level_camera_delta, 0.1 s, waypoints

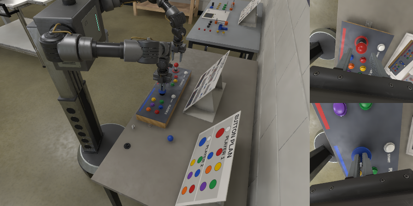R 41 809 946, 0 100 0, 93 0 -37, 8. L 149 751 1201, 0 100 0, 93 0 -37, 46. Base. Camera 907, -1 70 71, 100 1 0

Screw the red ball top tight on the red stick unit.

R500512500500500500492 L500501500500499500500 B500500500
